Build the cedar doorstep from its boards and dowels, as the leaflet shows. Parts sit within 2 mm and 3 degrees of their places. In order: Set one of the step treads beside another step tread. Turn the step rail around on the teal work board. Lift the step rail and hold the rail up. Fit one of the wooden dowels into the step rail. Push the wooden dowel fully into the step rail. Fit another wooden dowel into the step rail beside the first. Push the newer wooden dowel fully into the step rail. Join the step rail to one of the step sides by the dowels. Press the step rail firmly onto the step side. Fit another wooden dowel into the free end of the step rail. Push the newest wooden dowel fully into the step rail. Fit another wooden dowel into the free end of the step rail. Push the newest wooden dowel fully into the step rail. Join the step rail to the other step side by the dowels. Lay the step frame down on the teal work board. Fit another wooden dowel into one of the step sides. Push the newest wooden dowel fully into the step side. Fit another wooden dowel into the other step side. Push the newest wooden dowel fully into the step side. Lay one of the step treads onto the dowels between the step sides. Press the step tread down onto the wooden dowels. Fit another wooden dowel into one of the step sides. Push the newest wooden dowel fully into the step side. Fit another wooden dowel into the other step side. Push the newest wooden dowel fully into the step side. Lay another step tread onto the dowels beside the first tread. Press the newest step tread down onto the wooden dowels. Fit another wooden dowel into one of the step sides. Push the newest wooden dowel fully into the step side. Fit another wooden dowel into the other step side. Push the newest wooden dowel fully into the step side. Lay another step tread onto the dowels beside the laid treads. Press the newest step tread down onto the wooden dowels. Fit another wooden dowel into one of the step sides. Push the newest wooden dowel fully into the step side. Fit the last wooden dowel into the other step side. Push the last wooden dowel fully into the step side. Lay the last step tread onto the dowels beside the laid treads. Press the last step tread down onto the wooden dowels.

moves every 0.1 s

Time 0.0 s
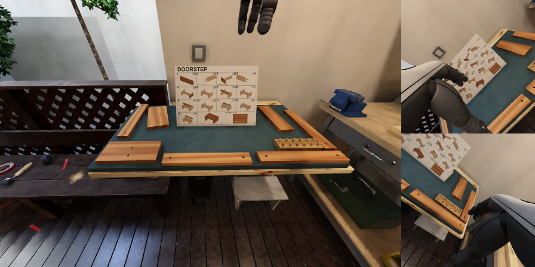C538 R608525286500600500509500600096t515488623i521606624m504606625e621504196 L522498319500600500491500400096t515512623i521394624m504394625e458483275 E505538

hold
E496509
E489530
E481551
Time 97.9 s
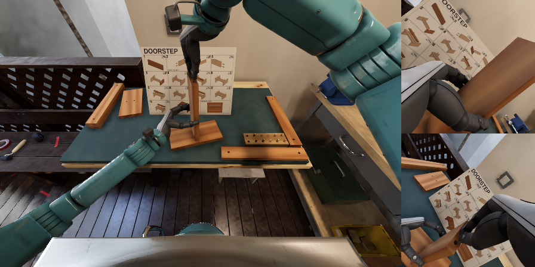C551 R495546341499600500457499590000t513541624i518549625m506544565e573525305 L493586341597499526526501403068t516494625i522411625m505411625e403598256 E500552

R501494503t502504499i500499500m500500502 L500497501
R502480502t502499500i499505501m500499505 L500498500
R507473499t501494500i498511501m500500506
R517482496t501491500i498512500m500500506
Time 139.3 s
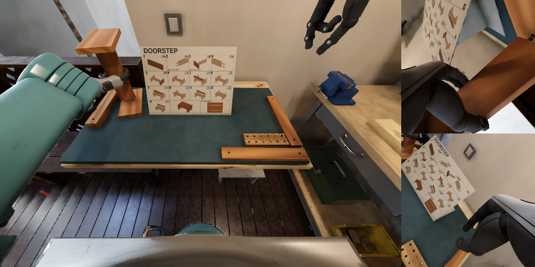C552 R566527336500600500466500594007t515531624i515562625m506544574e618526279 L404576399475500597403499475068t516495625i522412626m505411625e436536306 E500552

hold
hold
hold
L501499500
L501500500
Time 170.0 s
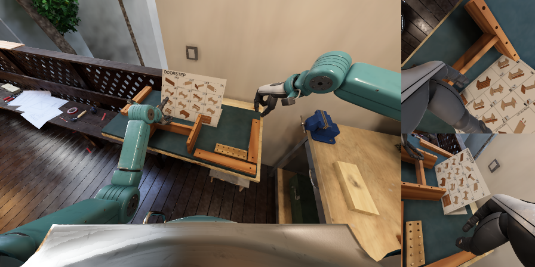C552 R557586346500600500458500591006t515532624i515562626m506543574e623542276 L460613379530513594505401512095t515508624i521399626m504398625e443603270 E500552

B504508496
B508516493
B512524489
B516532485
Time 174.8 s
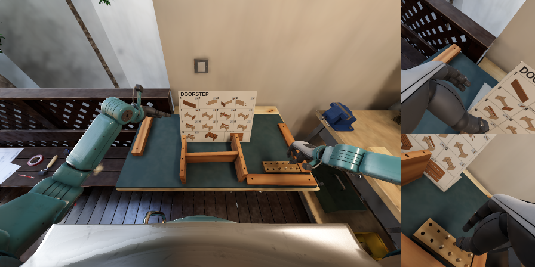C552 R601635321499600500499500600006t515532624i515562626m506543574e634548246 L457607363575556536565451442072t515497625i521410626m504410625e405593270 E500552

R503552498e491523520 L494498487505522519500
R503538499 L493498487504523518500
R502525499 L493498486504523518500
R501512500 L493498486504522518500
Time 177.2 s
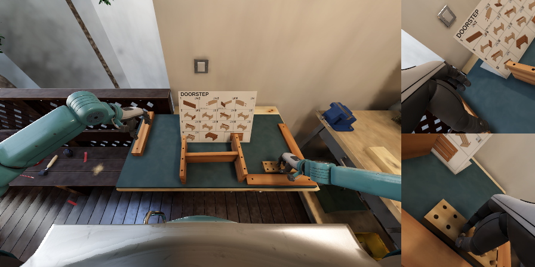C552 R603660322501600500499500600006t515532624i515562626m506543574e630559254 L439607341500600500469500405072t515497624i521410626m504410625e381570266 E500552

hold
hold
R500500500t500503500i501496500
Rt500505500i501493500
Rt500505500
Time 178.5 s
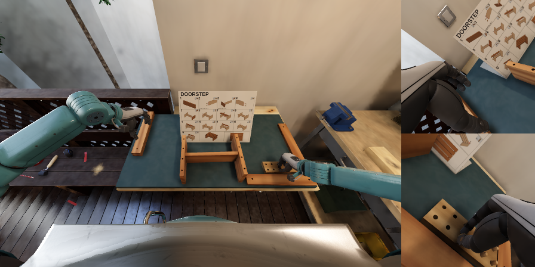C552 R603660322501600500499500600000t515536624i516555626m506543570e629560255 L439607341500600500469500405072t515497624i521410626m504410625e381570266 E500552

Rm500500497
Ri501496499m500501498
hold
R500499500i501495499
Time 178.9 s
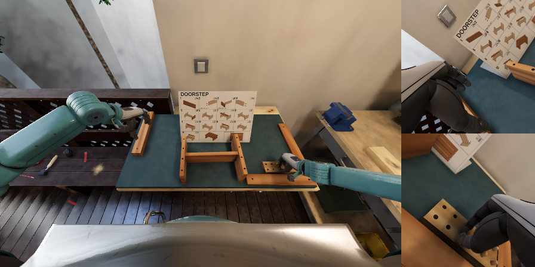C552 R603660321501600500499500600000t515536624i516556626m506544567e629560255 L439607341500600500469500405072t515497624i521410626m504410625e381570266 E500552

R500495500
R500492500
R500491500
R500490500
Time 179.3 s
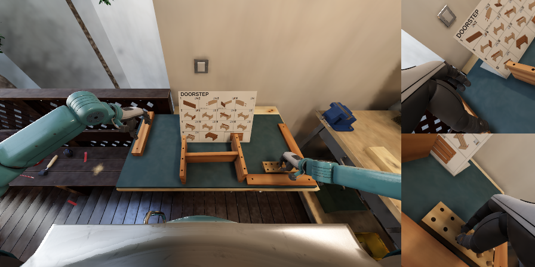C552 R603658322501600500499500600000t515536624i516555626m506544567e630558254 L439607341500600500469500405072t515497624i521410626m504410625e381570266 E500552

R500488500
R499485500
R494478502
R486472504
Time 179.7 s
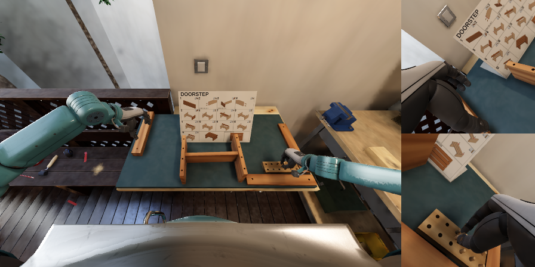C552 R602650322501600500499500600000t515536624i516555626m506544567e632554252 L439607341500600500469500405072t515497624i521410626m504410625e381570266 E500552

R474468507
R464465510
R457462512
R453461513i501494498
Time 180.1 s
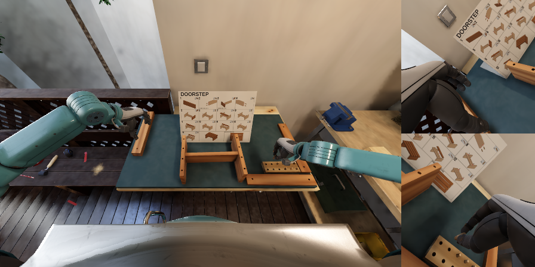C552 R588635326501600500500500600000t515536624i516555626m506544567e632552255 L439607341500600500469500405072t515497624i521410626m504410625e381570266 E500552

R449465513e489502529
R446472514t501505499m500500499e483504538
R443484516t501506499i501493498e475510544
R440494517m500500498e467516547
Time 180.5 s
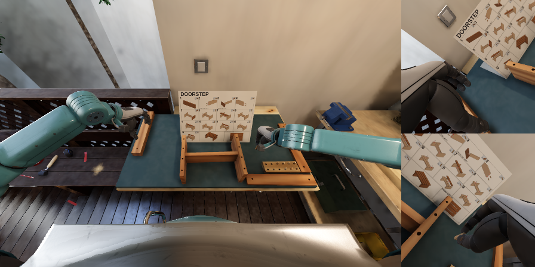C552 R561623333501600500499500600000t515536624i517555626m506544566e624554270 L439606341500600500469500405072t515497624i521410626m504410625e381570266 E500552

R438500517e461518546
R438503517t501507498i501493497m500500498e456518543
R439504516i501492497e452516539
R439504516t501508497m500501498e449514534
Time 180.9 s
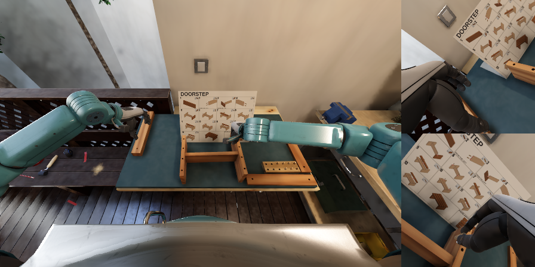C552 R535624340501600500500500600000t515537624i517555626m506544564e606561289 L439606341500600500469500405072t515497624i521410626m504410625e381570266 E500552

R439503517e446513529
R438504516e443510525
R438504516e441508520
R439503516e440506515
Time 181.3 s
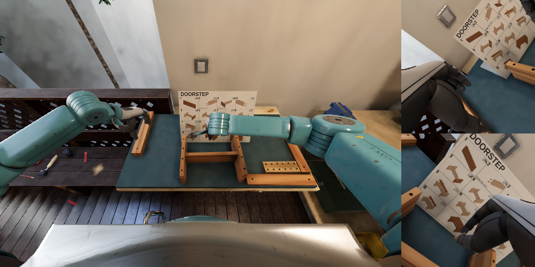C552 R509626347501600500500500600000t515537624i517555626m506545563e581566300 L439606341500600500469500405072t515497624i521410626m504410625e381570266 E500552

R440504516e439504510
R443504515e441502505
R453505512e449501500 L500500500500501500500
R465507509
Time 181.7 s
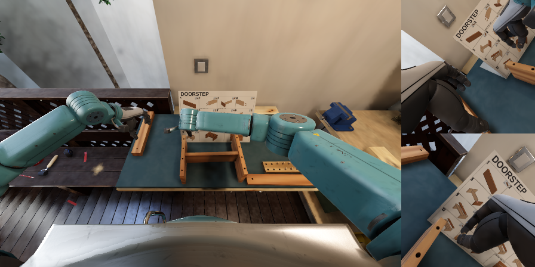C552 R486628353501600500500500600000t515537624i517555626m506545563e556567302 L439606341500600500468500405072t515497624i521410626m504410625e381570266 E500552

R478511506
R488512504 L501500500
R496508502
hold
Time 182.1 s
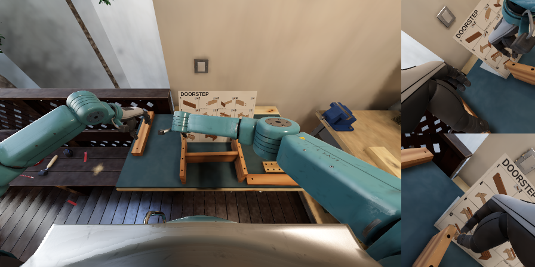C552 R482632354501600500499500600000t515537624i517555626m506545563e548568301 L439607341500600500468500405072t515497624i521410626m504410625e381570266 E500552

hold
R500500500
hold
hold
R496501499
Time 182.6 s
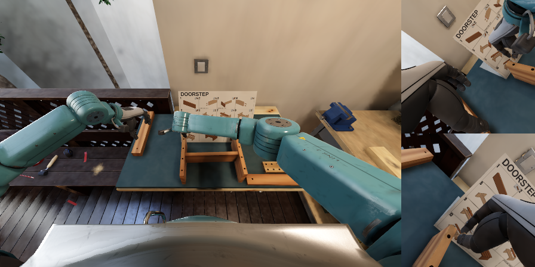C552 R481632354501600500499500600000t515537624i517555626m506545563e548568301 L439606341500600500468500405072t515497624i521410626m504410625e381570266 E500552

R493502499
R492502499
R493502499
R496503500
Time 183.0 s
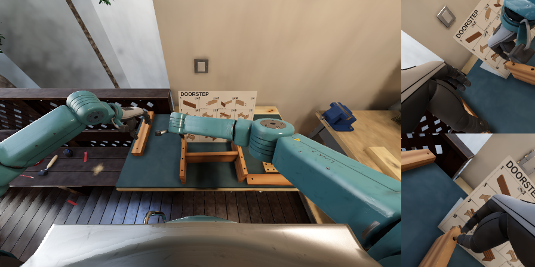C552 R478633354501600500499500600000t515537624i517555626m506545563e544569300 L439606341500600500468500405072t515497624i521410626m504410625e381570266 E500552

R499504501
R500504501
R501504501
hold
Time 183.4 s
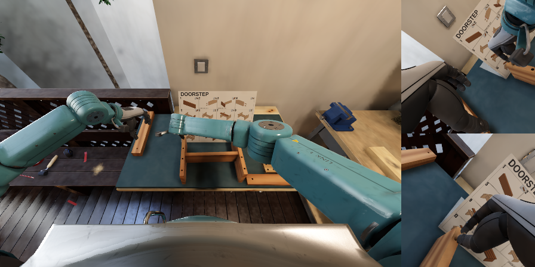C552 R478635354501600500499500600000t515537624i517555626m506545563e543569299 L439606341500600500468500405072t515497624i521410626m504410625e381570266 E500552

hold
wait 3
R500501500
R500501499
R500502499
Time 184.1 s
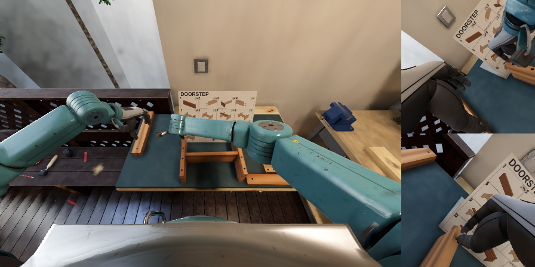C552 R478635354501600500499500600000t515537624i517555626m506545563e544570299 L439606341500600500468500405072t515497624i521410626m504410625e381570266 E500552

R500502499t502506499i501494498
Rt500502499i500498499
Rt500499500i500501500
Rt500498500i500501500
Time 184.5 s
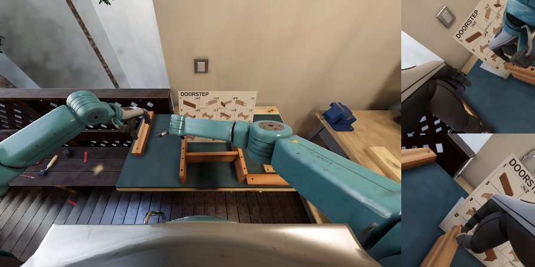C552 R478635354501600500499500600000t515536624i516556626m506545563e544570299 L439606341500600500468500405072t515497624i521410626m504410625e381570266 E500552

Rt500498500i500501500
Rt500497500i500502500
Rt500496500i499504500
Rt500498500
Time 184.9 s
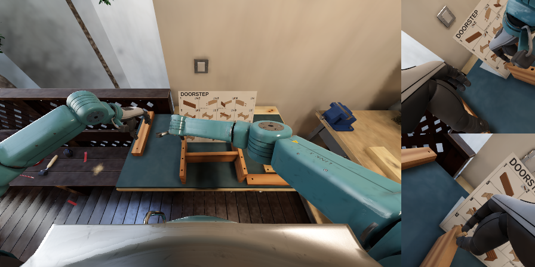C552 R478635354501600500499500600005t515532624i516559626m506545563e543570299 L439606341500600500468500405072t515497624i521410626m504410625e381570266 E500552

R500500500i499504500m500500502
Rm500501504
Rt500499500m500499505
Rm500498507
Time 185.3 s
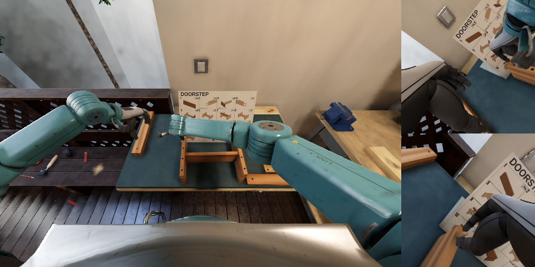C552 R478636354501600500499500600007t515532624i515562626m507545567e543570299 L439606341500600500468500405072t515497624i521410626m504410625e381570266 E500552

hold
Rm500499505
R500498500
R500492500m500500502
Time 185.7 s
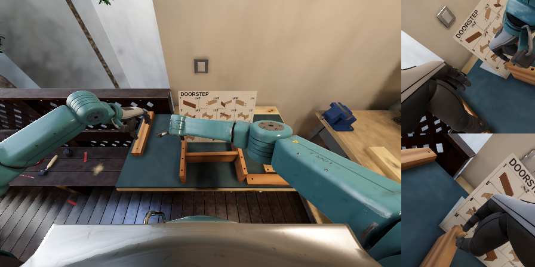C552 R478635354501600500499500600007t515531624i515563626m507543573e544570299 L439606341500600500468500405072t515497624i521410626m504410625e381570266 E500552

R500488498
R500491492
R500497487
R501503489
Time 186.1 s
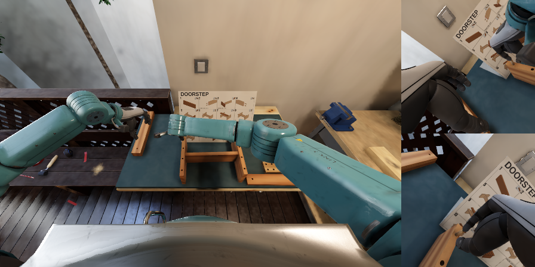C552 R478632350500600501499499600007t515531624i515563626m507543574e546569300 L439606341500600500468500405072t515497624i521410626m504410625e381570266 E500552

R501508494
R500512497499500500500
R500514497i500497499e497503498
R501516497
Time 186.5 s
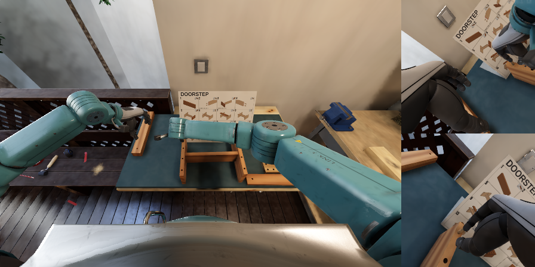C551 R478634350500600501499499600008t515531624i515564626m507543574e546570300 L439606341500600500468500405072t515497624i521410626m504410625e381570266 E500552

R501518497
R501521497i500497499
R500523496
R500525495i500498500e495515491
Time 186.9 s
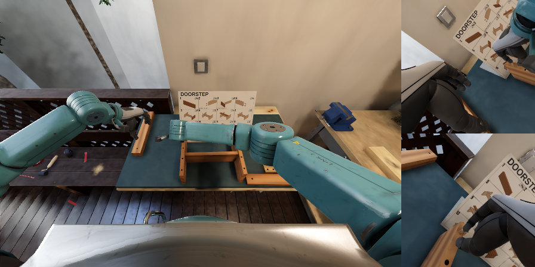C551 R478636351500600503500497600006t515531624i515562624m507543574e545571299 L439606341500600500468500405072t515497624i521410626m504410625e381570267 E500552

R500526494e496517490
hold
Ri500500502
hold
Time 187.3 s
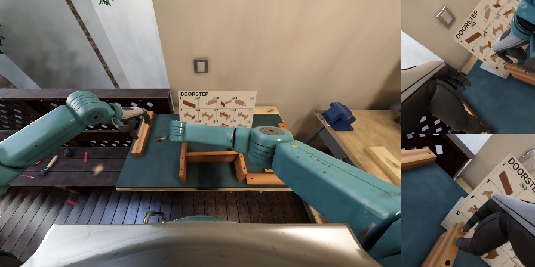C551 R478637352500600504500496600006t515531624i516560624m507543574e545573298 L439606341500600500468500405072t515497624i521410626m504410625e381570267 E500552

Ri500501502
R500523493
Ri499502502
R500521493
R500513493i499503502
R501503494
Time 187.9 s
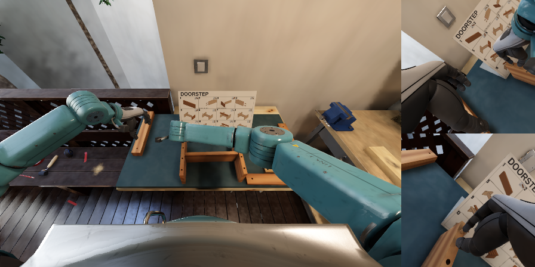C551 R478636351500600503500497600007t515531624i515563626m507543574e545573298 L439606341500600500468500405072t515497624i521410626m504410625e381570267 E500552

R503492496i500501501
R508482497
R518482496i500498499
R530490495i500498499
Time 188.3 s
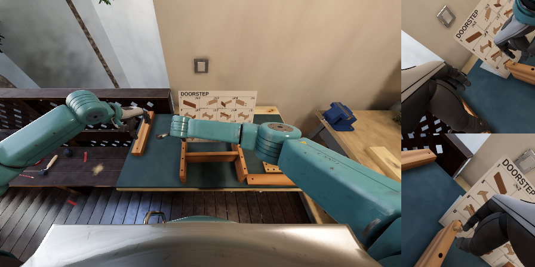C552 R481631349500600500499500600008t515531624i515564627m507543574e552572299 L439606341500600500468500405072t515497624i521410626m504410625e381570266 E500552

R542497493i500499499e545499503
R552500492e554498499
R558501491e558498494
R560501490e559497489
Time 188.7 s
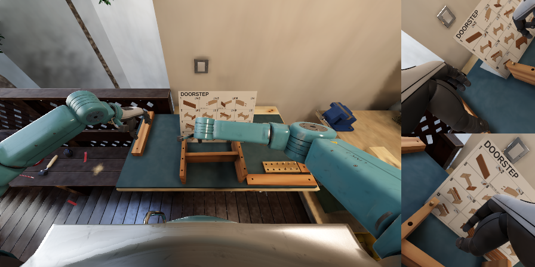C552 R503630345500600500499500600007t515531624i515562626m507543574e573572299 L439606341500600500468500405072t515497624i521410626m504410625e381570266 E500552

R561501489e558495485
R561500489e556492481
R560500490e554491476
R560501490e551488473
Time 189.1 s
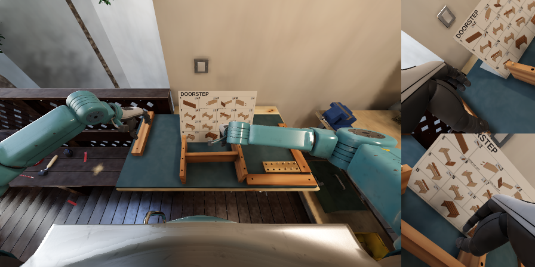C552 R529630340500600500499500600007t515531624i515562626m507543574e598569291 L439606341500600500468500405072t515497624i521410626m504410625e381570266 E500552

R561501490e547486470
R561500490e545484466
R560500490e541482464
R560501489e537480462
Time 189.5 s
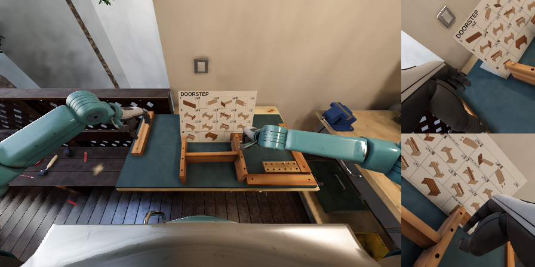C552 R555630336500600500499500600007t515531624i515562626m507543574e617562276 L439606341500600500468500405072t515497624i521410626m504410625e381570266 E500552

R561501489e532479461
R560502490
R558507491
R554515491
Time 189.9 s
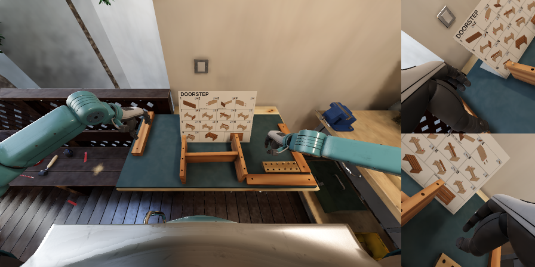C552 R581631332500600500499500600007t515531624i515562626m507543574e629554260 L439607341500600500468500405072t515497624i521410626m504410625e381570266 E500552

R546529492
R538540494
R529544496
R522542497
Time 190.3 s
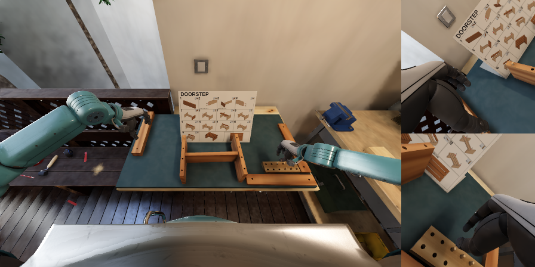C552 R597644329500600500499500600007t515531624i515562626m507543574e631555255 L439607341500600500468500405072t515497624i521410626m504410625e381570266 E500552

R515532497
R509521498
R504510499
hold
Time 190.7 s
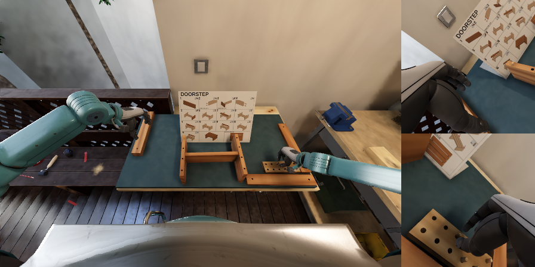C552 R603657328500600500499500600007t515531624i515562626m507543574e629560256 L439607341500600500468500405072t515497624i521410626m504410625e381570266 E500552

hold
R500503502
R500507504501500500500
R500509503
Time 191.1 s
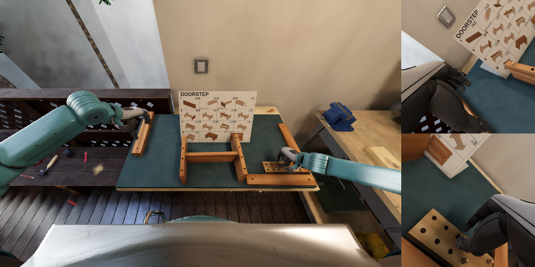C552 R603658329500600500499500600007t515531624i515562626m507543574e628561256 L439607341500600500468500405072t515497624i521410626m504410625e381570266 E500552

R501509501e497503505
R500505500e499500503
hold
hold
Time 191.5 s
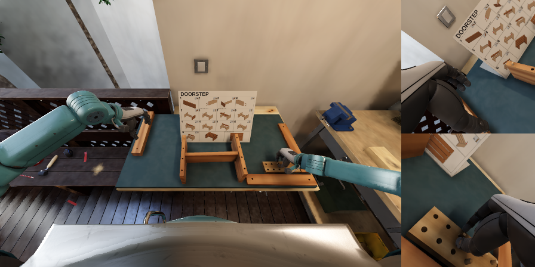C552 R603660329500600501499499600007t515531624i515562626m507543574e628562258 L439606341500600500468500405072t515497624i521410626m504410625e381570266 E500552

R500500500t500501501i501496500
Rt500503501i501494500
Rt500504500i501494499
Rt500506500i501493500
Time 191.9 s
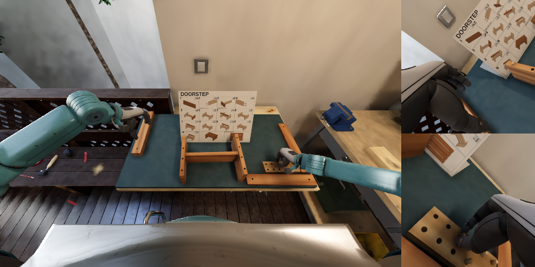C552 R603660329500600501499499600002t515533625i516557626m507543574e628562258 L439606341500600500468500405072t515497624i521410626m504410625e381570266 E500552

Rt500506500i501494500
Rt500503500i500497500
Rt500504498i500495497
Rt501507497i501492496m500500497
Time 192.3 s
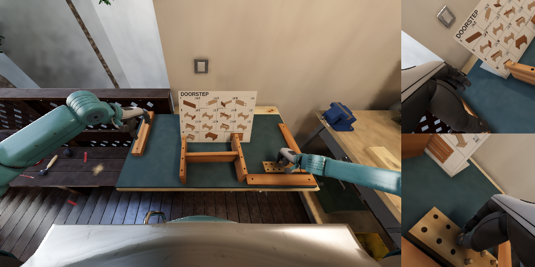C552 R603660329500600501499499600000t515535625i516554626m507543574e628562258 L439606341500600500468500405072t515497624i521410626m504410625e381570266 E500552

Rt501508497
Rt501510497i501491497m500500497
Rm500500497
Rt501509498m500500497
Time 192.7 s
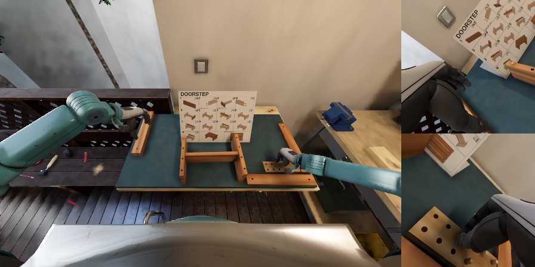C552 R603660329500600501499499600000t515536624i516554626m507543570e628562258 L439606341500600500468500405072t515497624i521410626m504410625e381570266 E500552

hold
Rm500500497
R500499500
R500495500m500500497
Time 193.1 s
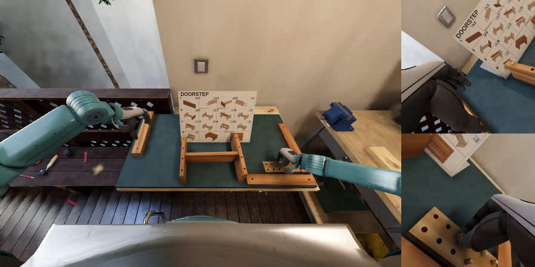C552 R603660329500600501499499600000t515536625i516554626m507543566e628562258 L439606341500600500468500405072t515497624i521410626m504410625e381570266 E500552

R500491500
R500490500
R500490500m500501498
R501487500
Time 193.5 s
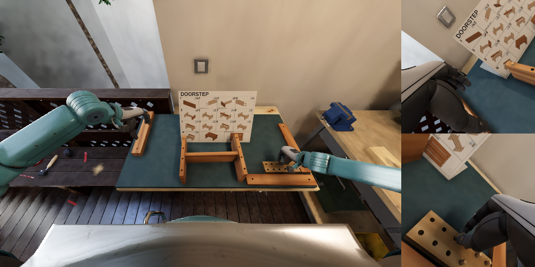C552 R603656329500600501499499600000t515536625i516554626m507544565e629560257 L439606341500600500468500405072t515497624i521410626m504410625e381570266 E500552

R498481501
R493471503
R488460507
R480451511
